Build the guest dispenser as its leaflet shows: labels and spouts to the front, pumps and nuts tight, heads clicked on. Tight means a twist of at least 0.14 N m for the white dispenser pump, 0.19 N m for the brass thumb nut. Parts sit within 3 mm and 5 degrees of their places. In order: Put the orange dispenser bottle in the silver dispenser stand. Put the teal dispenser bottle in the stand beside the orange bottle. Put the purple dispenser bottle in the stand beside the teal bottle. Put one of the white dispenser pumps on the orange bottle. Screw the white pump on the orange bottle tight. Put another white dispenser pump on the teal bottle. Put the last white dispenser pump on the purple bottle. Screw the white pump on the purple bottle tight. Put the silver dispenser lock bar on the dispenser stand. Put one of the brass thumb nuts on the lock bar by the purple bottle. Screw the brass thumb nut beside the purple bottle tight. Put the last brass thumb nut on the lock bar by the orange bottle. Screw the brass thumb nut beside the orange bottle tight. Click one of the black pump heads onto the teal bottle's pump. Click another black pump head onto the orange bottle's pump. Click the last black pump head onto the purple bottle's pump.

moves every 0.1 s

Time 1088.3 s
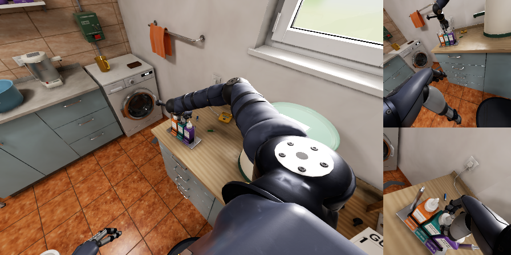C547 R486654413500600500544500590024t515527624i524566625m506565625r490540562l479539556e537566356 L434654257533594507493510401096t515512623i521394624m504394625r487393622l472396602e457626166 E456547

Rr500500497l500500498
Rr500501497l500500498
hold
R500500500500501500500r500501497l500501498
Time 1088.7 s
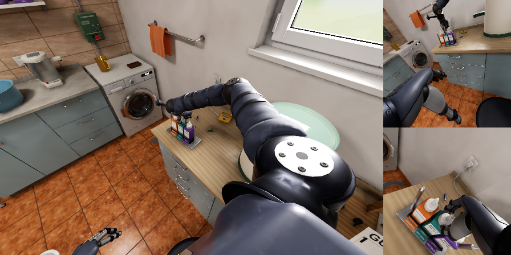C547 R486654413500600500544500590024t515527624i525566625m507565625r490541559l479539554e537566356 L434654257533594507493510401096t515512623i521394624m504394625r487393622l472396602e457626166 E456547

R500500500500507500500
R500500500500514500500
R500500500500517500500r500501499l500501499e483502499
R500500500500517500500
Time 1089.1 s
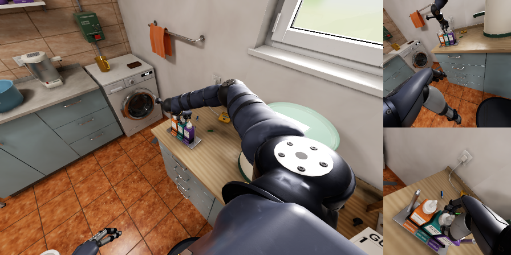C547 R486654413500600500559500581024t512527624i525565625m507566625r490541557l478540552e532567356 L434654257533594507493510401096t515512623i521394624m504394625r487393622l472396602e457626166 E456547

R500500500500517500500t506524492r500501499l500501499
R500500499500518500500
R501500499500518500500t511524492i497490497m498486495r499501499
R501500499500517500500
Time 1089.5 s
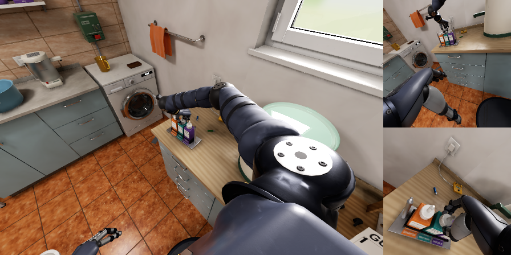C547 R486654413500600500576500565023t507527623i525564624m508566625r490542556l478541551e525569355 L434654257533594507493510401096t515512623i521394624m504394625r487393622l472396602e458626166 E456547

R501500499500511500500t515524492
hold
Rt516524493i497489497r500501500
hold
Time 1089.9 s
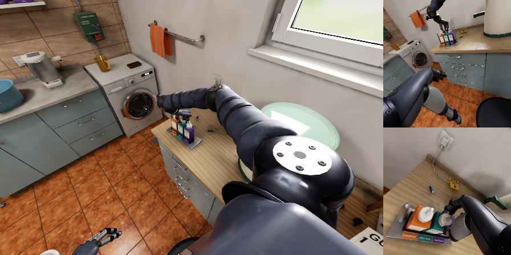C547 R486654413500600500583500556022t508528623i525565625m506565625r490543556l478542551e523570354 L434654257533594507493510401096t515512623i521394624m504394625r487393622l472396602e458626166 E456547

Rt512518495i498491497m500490496
Rt504506499i499497499m500497499r500499500
Rt499499500i500501500m500501500
Rt499498500i500502500m500503500
Rt500497500i500503500m500504500
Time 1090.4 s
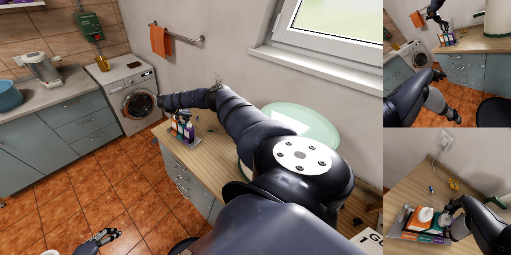C547 R486654413500600500583500556026t507525623i525567625m506566625r490542556l478542551e523570354 L434654257533594507493510401096t515512623i521394624m504394625r487393622l472396602e458626166 E456547

Rt500497500i500504500m500505500
Rt504492500i499508500m500509500r500500503l500499504
Rt505494501r500499504l500499503
Rt505496501r500498507l501498506
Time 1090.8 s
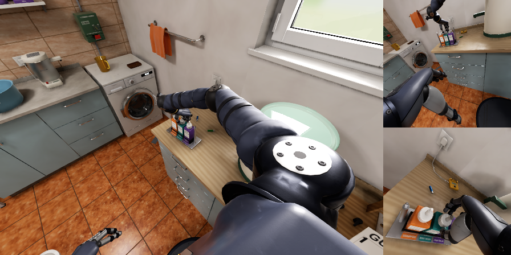C547 R486654413500600500583500555041t511519624i524574625m506575625r490542559l478541554e523570354 L434654257533594507493510401096t515512623i521394624m504394625r487393622l472396602e457626166 E456547

Rt504499500r500499505l501500503
Rt502500500r500500504l500500503
Rt502500500r500500502l500500502
Rr500500502
hold
Rr500500501l501500501
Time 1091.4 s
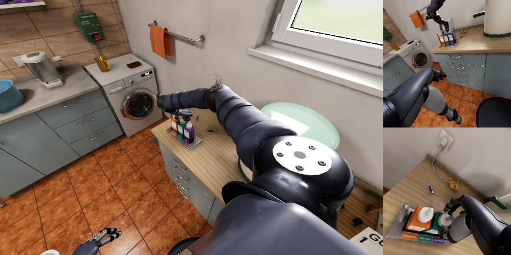C547 R486654413500600500583500555043t515518624i524576625m506576625r490540565l478540559e523570354 L434654257533594507493510401096t515512623i521394624m504394625r487393622l472396602e457626166 E456547

R499498500500499500500
R498490503499495499500
R497483507499490499500
R495483510500482500500
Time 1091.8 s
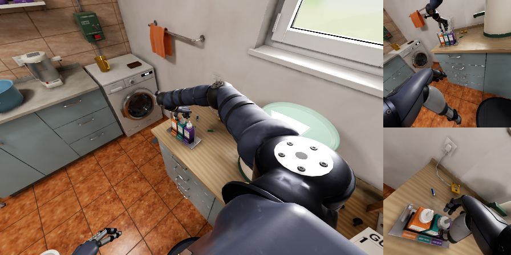C547 R485650414501600499579500562043t515518624i524576625m506576625r490540566l479540559e524568355 L434654257533594507493510401096t515512623i521394624m504394625r487393622l472396602e458626166 E456547

R492488513500475500500e511487505
R491494513499471499500
R490497512500469500500m501500500
R489501509500468500500
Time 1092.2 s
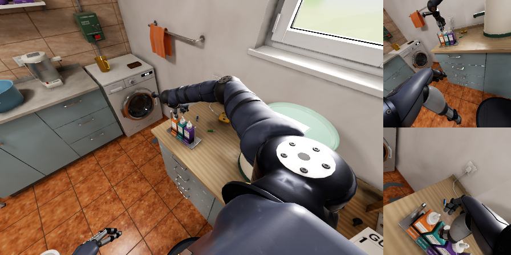C547 R481647420501600499547500588043t515518624i524576625m506576625r490540566l479540559e530564356 L434654257533594507493510401096t515512623i521394624m504394625r487393622l472396602e458626166 E456547

R489503507500469500500
R491505505500471501500
R492506502500475502500
R494506501500482502500e508498500
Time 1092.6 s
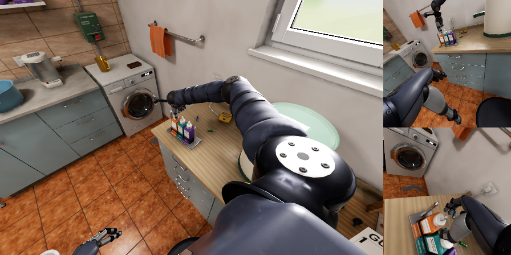C547 R477649422501600500502500600043t515518624i524576625m507576625r490540566l479540559e536564357 L434654257533594507493510401096t515512623i521394624m504394625r487393622l472396602e457626166 E456547

R495506500500488501500
R497503501
hold
hold
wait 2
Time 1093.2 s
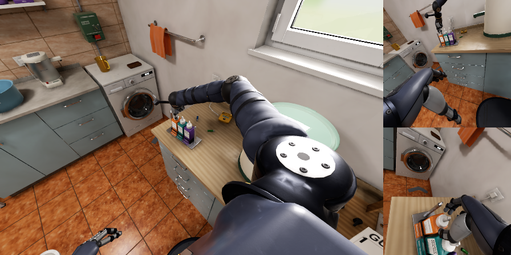C547 R476650422500600500494500600043t515518624i524576625m507576625r490540566l479540559e536564357 L434654257533594507493510401096t515512623i521394624m504394625r487393622l472396602e458626166 E456547

R500500500500499500500
hold
hold
R500507500
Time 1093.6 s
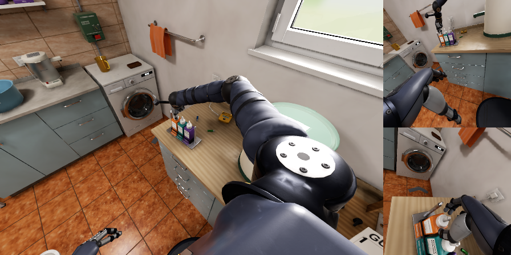C547 R476650422500600500493500600043t515518624i524576625m507576625r490540566l479540559e536564357 L434654257533594507493510401096t515512623i521394624m504394625r487393622l472396602e458626166 E456547

R501513500
R500510500
hold
hold
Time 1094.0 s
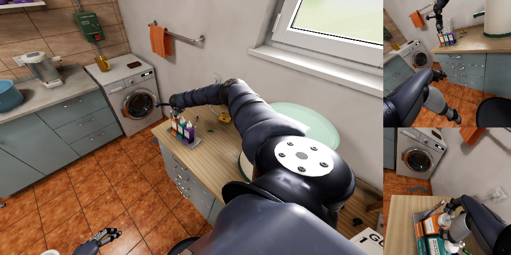C547 R476654423500600500493500600043t515518624i524576625m507576625r490540566l479540559e535566356 L434654257533594507493510401096t515512623i521394624m504394625r487393622l472396602e458626166 E456547

hold
Rt500508500i500492500m500492500
Rt500512500i500489500m500488500
Rt500511500i500489500m500488500
Rt500501500i499500500m500499500
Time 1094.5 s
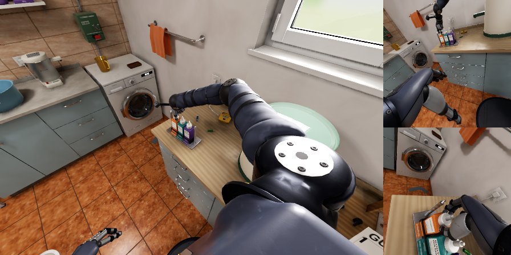C547 R476654423500600500493500600028t515525624i524568625m507568626r490540566l479540559e535566356 L434654257533594507493510401096t515512623i521394624m504394625r487393622l472396602e457626166 E456547

Rt501510497i499497499m499498498r500500499l500500499
Rt502520493i498493497m499493496r500500497l500500497
Rt502524492i498489496m499490495
Rt502521493m500490496r500500497l501500497
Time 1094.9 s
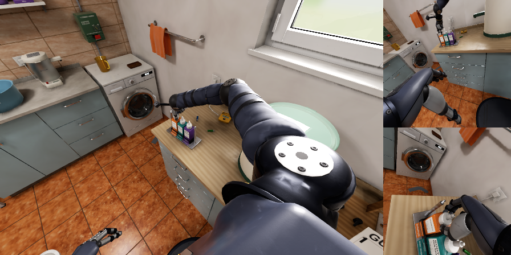C547 R476654423500600500493500600025t515528623i524568625m506567625r490540563l479540557e535566356 L434654257533594507493510401096t515512623i521394624m504394625r487393622l472396602e458626166 E456547

Rt502522493i499486497m500488496r500500497
Rl501501498
Rr500500497l500500498
hold
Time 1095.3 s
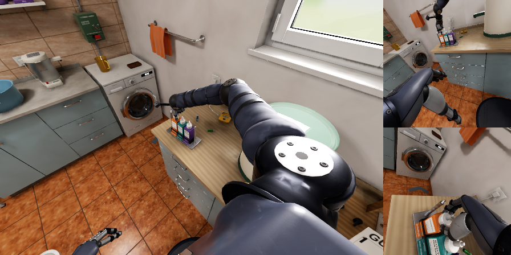C547 R476654423500600500493500600025t515527624i525567625m506566625r490540560l479540554e535566356 L434654257533594507493510401096t515512623i521394624m504394625r487393622l472396602e458626166 E456547

Rr500501497l500500498
R500500500501504500500
R500500500501511500500
R500500499500516500500r500501498l500501499
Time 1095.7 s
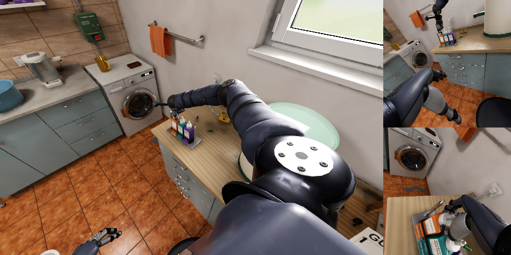C547 R476654423500600501504499600024t514527624i525567625m506566625r490541557l479540552e533567356 L434654257533594507493510401096t515512623i521394624m504394625r487393622l472396602e457626166 E456547

R500500499500518500500
R500500500500517500500
R500500500500517500500t507523493r499502499l500501499
R501500500500518500500
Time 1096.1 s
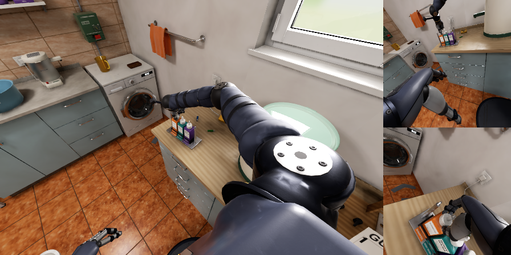C547 R476654422500600501530500595023t508528623i525565625m507567625r490543556l478542551e527569355 L434654257533594507493510401096t515512623i521394624m504394625r487393622l472396602e458626166 E456547

R501500500500518500500t511523493i497490497
R501500500499514500500t513523493
Rt516523493m499487495
R501499499500502499500
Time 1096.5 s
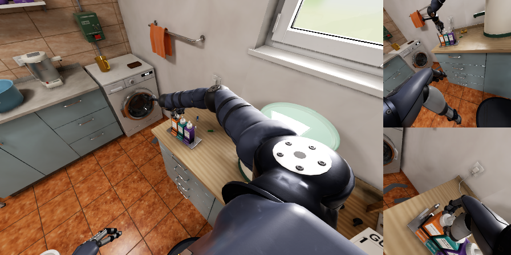C547 R476654423499600500544500590023t506528623i525564625m507567625r490543556l478542551e522571354 L434654257533594507493510401096t515512623i521394624m504394625r487393622l472396602e458626166 E456547

Rt518524493
Rt519524492
Rt510512498i498495499m499493498
Rt499500500i500499500m500499500
Rt499499500i500501500m500501500
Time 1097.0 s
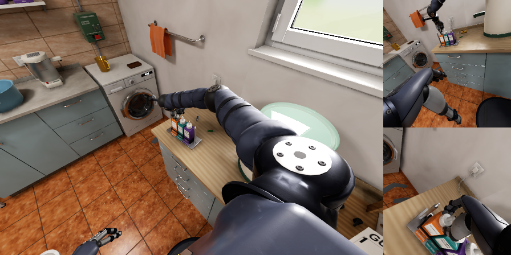C547 R476654422500600500544500590025t505526623i525565625m507567625r490543556l478542551e522570354 L434654257533594507493510401096t515512623i521394624m504394625r487393622l472396602e458626166 E456547

Rt500498500i500503500m500503500
Rt501497500i500504500m500504500
Rt503492500i500508500m500508500r500499502l500499501
Rt506493501i499508500m500506500r501496504l501497503
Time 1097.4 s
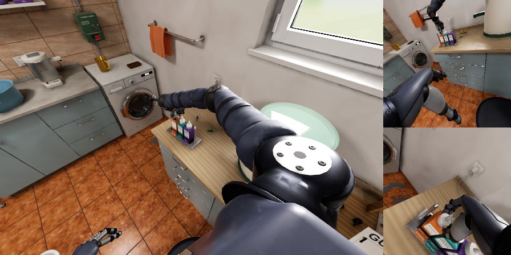C547 R476654422500600500544500590038t507520623i525572625m507574625r490542557l478541551e522571354 L434654257533594507493510401096t515512623i521394624m504394625r487393622l472396602e457626166 E456547

Rt507495501r500499505l500499504
R500500500t505499501r500499503l501499503
Rt503500500r500501505l501499505
hold
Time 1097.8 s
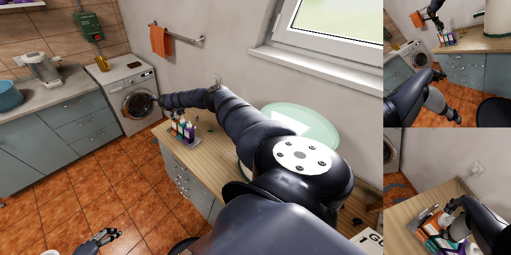C547 R476654422500600500544500590043t514518624i524576625m507576625r490541563l479539557e522571354 L434654257533594507493510401096t515512623i521394624m504394625r487393622l472396602e457626166 E456547

Rt501500500l500500504
Rt501500500r500500502
Rm499500500
Rr500499501
R501494500r500499501e502493502
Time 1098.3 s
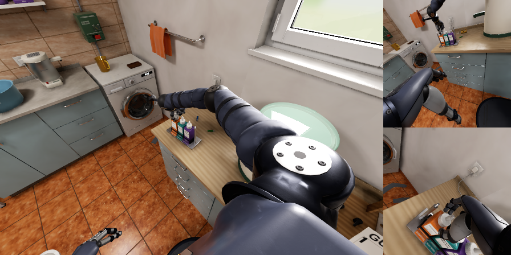C547 R476654422500600500544500590043t515518624i524576625m506576625r490541566l478539560e522571354 L434654257533594507493510401096t515512623i521394624m504394625r487393622l472396602e458626166 E456547

R502484500e506486505
R507474499
R514465497499500500500
R522457497
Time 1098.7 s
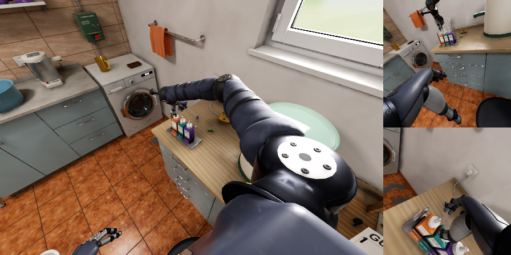C547 R480641422500600500544500590043t515518624i524576625m506576625r490540566l478539560e529563356 L434654257533594507493510401096t515512623i521394624m504394625r487393622l472396602e458626166 E456547

R528450495499500499500
R532446493e543470502
R534445492e545472498
R536445490498500500500e546476493
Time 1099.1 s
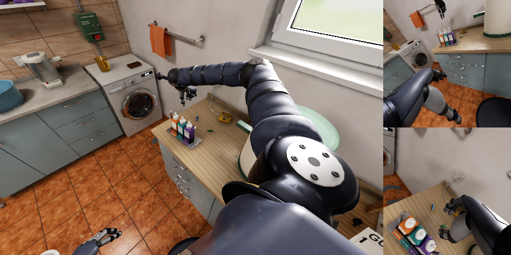C547 R492621419501600500544500590043t515518624i524576625m506576625r490540566l478539560e548551357 L434654257533594507493510401096t515512623i521394624m504394625r487393622l472396602e457626166 E456547

R536445489
R536446489
R537447488500500500500
R535450487
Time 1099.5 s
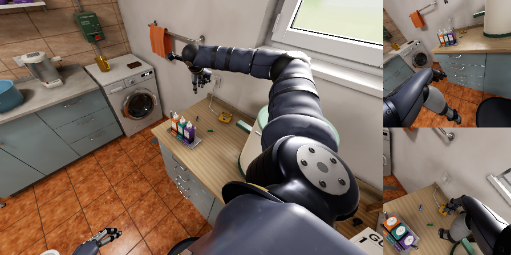C547 R510595414500600499544500590043t515518624i524576625m506576625r490540566l478539560e567544352 L434654257533594507493510401096t515512623i521394624m504394625r487393622l472396602e457626166 E456547

R530456488500500500500
R524465490501500500500
R518474492
R511484495 L499500500
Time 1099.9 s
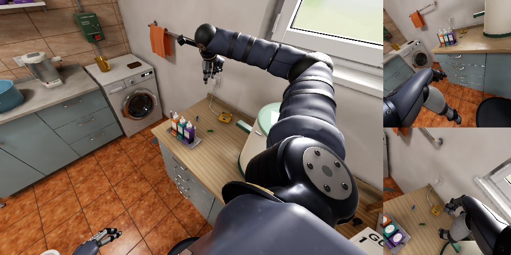C547 R519581410500600501544499590043t515518624i524576625m506576625r490540566l478539560e578543347 L434654257533594507493510401096t515512623i521394624m504394625r487393622l472396602e457626166 E456547

R505493498
hold
hold
hold
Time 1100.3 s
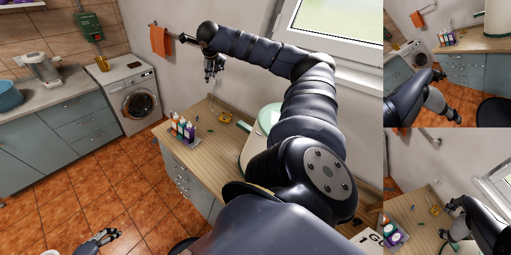C547 R521580409500600500544500590043t515518624i524576625m506576625r490540566l478539560e579543346 L434654257533594507493510401096t515512623i521394624m504394625r487393622l472396602e457626166 E456547

B500500498
B500500490
B500500479
B500500468
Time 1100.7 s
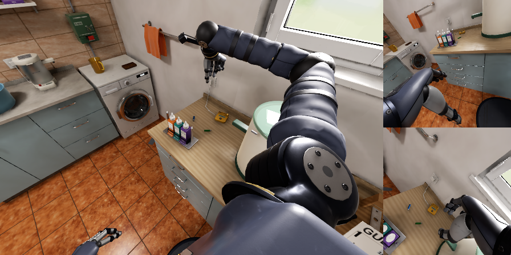C547 R521580409500600500544500590043t515518624i524576625m506576625r490540566l478539560e579543346 L434654257533594507493510401096t515512623i521394624m504394625r487393622l472396602e458626166 E456547

R502500500 B500500459
R503500500 B500500450
L501500501 B500500441
B500500434
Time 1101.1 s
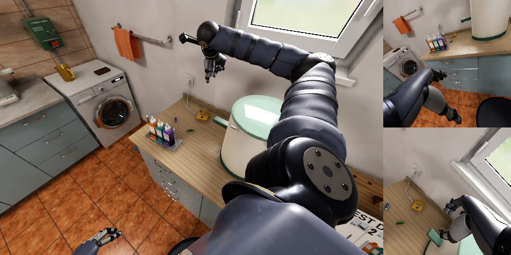C547 R521580409500600500544500590043t515518624i524576625m506576625r490540566l478539560e576543348 L434654257533594507493510401096t515512623i521394624m504394625r487393622l472396602e459626165 E456547

R501500499500501500500 B500500429
B500500426
B500500423
B500500421
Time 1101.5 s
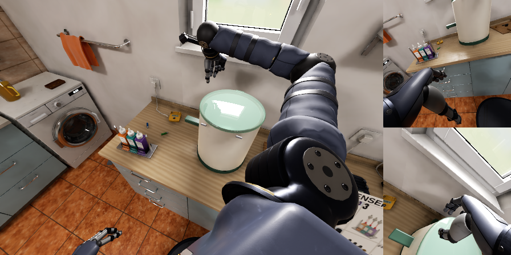C547 R521580409500600500545500589043t515518624i524576625m506576625r490540566l478539560e579543346 L434654257533594507493510401096t515512623i521394624m504394625r487393622l472396602e457626166 E456547

B500500421
B500500423
B500500427
B500500432
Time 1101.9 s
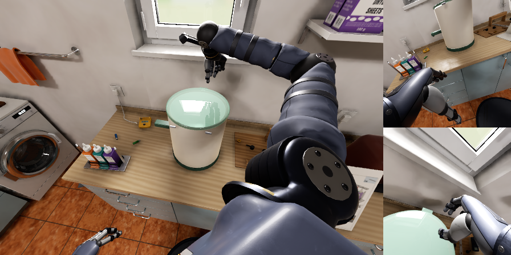C547 R521580409500600500545500589043t515518624i524576625m506576625r490540566l478539560e576543348 L434654257533594507493510401096t515512623i521394624m504394625r487393622l472396602e459626165 E456547

B500500438
B500500445
R499500500 B500500454
B500500463
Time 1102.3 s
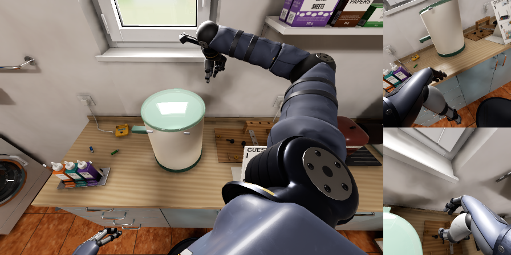C547 R521580409500600500545500589043t515518624i524576625m506576625r490540566l478539560e577543347 L434654257533594507493510401096t515512623i521394624m504394625r487393622l472396602e458626166 E456547

R498499500 B500500473
L499500499 B500500484
R497500499500499500500 B500500494
L499500499
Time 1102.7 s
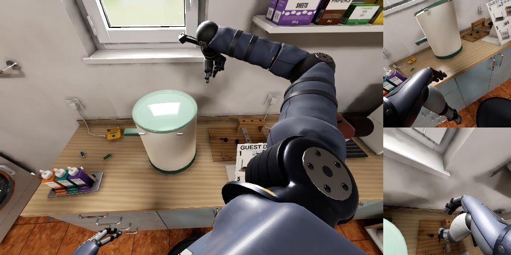C547 R520580409500600500544500590043t515518624i524576625m506576625r490540566l478539560e579543346 L434654257533594507493510401096t515512623i521394624m504394625r487393622l472396602e457626166 E456547

R499500500
hold
hold
hold
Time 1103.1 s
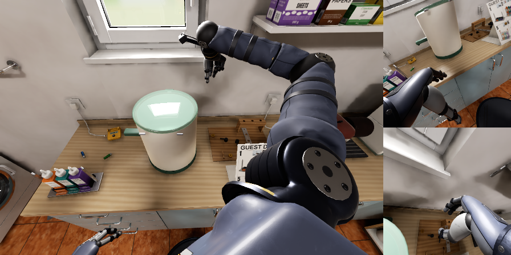C547 R520580409500600500544500590043t515518624i524576625m506576625r490540566l478539560e579543346 L434654257533594507493510401096t515512623i521394624m504394625r487393622l472396602e457626166 E456547

Rt500499501i499502501m500499499
Rt500492502i498510502m499487493
Rt500482501i495518501m499472476
Rt500475499i493524498m500471464
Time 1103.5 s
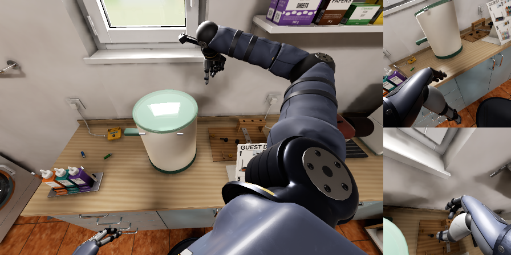C547 R520580409500600500544500590049t515509626i522586627m505560616r490540566l478539560e579543346 L434654257533594507493510401096t515512623i521394624m504394625r487393622l472396602e457626166 E456547

Rt501479497i494519497m501483460
Ri498511497m501497476
Ri498503499m501500489
Rm500500496
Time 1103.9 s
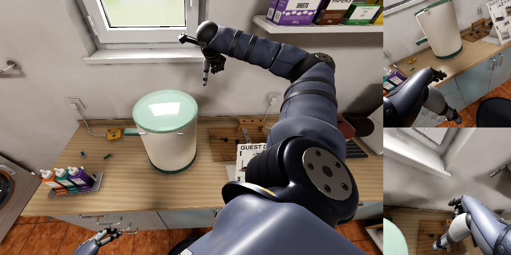C547 R520580409500600500544500590071t515489623i516605624m506544577r490540566l478539560e579543346 L434654257533594507493510401096t515512623i521394624m504394625r487393622l472396602e457626166 E456547

hold
Rt500502500i500499500
R505506500500502500500t500514501i500491501
R512515501499505500500t500516499i500486501
R521527501499508500500t500514494i500485495
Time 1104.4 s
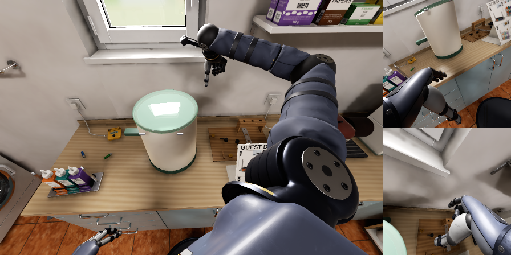C547 R522582409500600500546500589059t516497624i515599625m506544575r490540566l478539560e580544346 L434654257533594507493510401096t515512623i521394624m504394625r487393622l472396602e458626166 E456547

R529537501498512499500t500512487i500486488
R535544501498515499500t500511485i501487484
R540550501498518499500t500507493i501493493
R542553500498519500500t499506497i500496499m500500498r500500499l501500499
